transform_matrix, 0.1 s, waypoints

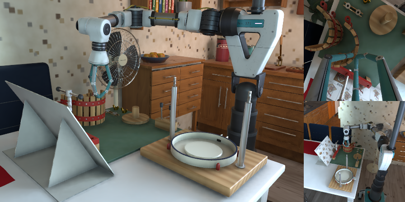R 514 -480 921, -1 -10 -100, 8 99 -10, 5, tips 0 -9 198, 4 8 196, -2 9 196. Base. Camera 1263 419 1234, -75 -60 -28, -63 78 2
matrix: -0.997 0.076 -0.011 0.514 0.076 0.992 -0.099 -0.480 0.004 -0.099 -0.995 0.921; gripper: 0.005; thumb: 0.000 -0.009 0.198; index: 0.004 0.008 0.196; middle: -0.002 0.009 0.196
base: 0.000 0.000 0.000

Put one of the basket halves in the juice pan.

matrix: -0.997 0.076 -0.007 0.518 0.076 0.993 -0.094 -0.451 0.000 -0.094 -0.996 0.946; gripper: 0.063; thumb: 0.000 0.031 0.177; index: -0.036 -0.020 0.168; middle: 0.036 -0.021 0.168
